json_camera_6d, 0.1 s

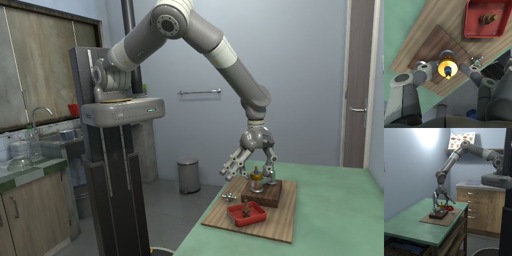R 242 169 892, 6 98 20, -97 10 -21, 50, tips 0 -37 176, 30 122 159, 0 35 178, -30 122 159. Base. Camera 473, -8 -98 -20
{"arm": {"position": [0.242, 0.169, 0.892], "rotation": [0.224, 0.178, -0.958, -0.973, 0.105, -0.208], "gripper": 0.050, "thumb": [0.000, -0.037, 0.176], "index": [0.030, 0.122, 0.159], "middle": [0.000, 0.035, 0.178], "ring": [-0.030, 0.122, 0.159]}, "base": [0.000, 0.000, 0.000]}

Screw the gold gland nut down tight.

{"arm": {"position": [0.243, 0.169, 0.893], "rotation": [0.229, 0.169, -0.959, -0.971, 0.109, -0.212], "gripper": 0.050, "thumb": [0.000, -0.038, 0.176], "index": [0.030, 0.124, 0.158], "middle": [0.000, 0.036, 0.178], "ring": [-0.030, 0.124, 0.157]}, "base": [0.000, 0.000, 0.000]}
